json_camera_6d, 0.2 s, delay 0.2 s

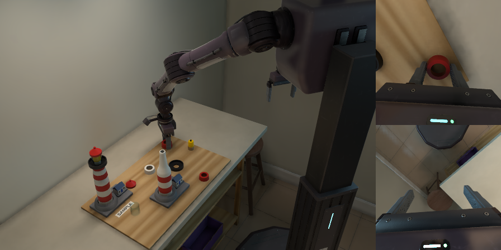R 418 -129 1613, 2 83 56, -95 18 -23, 110. L -97 84 1652, 2 83 56, -33 -52 79, 50. Base. Camera 1021, -2 -83 -56
{"right": {"position": [0.418, -0.129, 1.613], "rotation": [0.296, 0.529, -0.795, -0.955, 0.184, -0.233], "gripper": 0.110}, "left": {"position": [-0.097, 0.084, 1.652], "rotation": [-0.945, 0.200, -0.259, -0.326, -0.519, 0.790], "gripper": 0.050}, "base": [0.000, 0.000, 0.000]}

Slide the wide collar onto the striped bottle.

{"right": {"position": [0.418, -0.129, 1.613], "rotation": [0.296, 0.530, -0.795, -0.955, 0.185, -0.233], "gripper": 0.110}, "left": {"position": [-0.099, 0.045, 1.609], "rotation": [-0.945, 0.200, -0.260, -0.327, -0.520, 0.789], "gripper": 0.046}, "base": [0.000, 0.000, 0.000]}
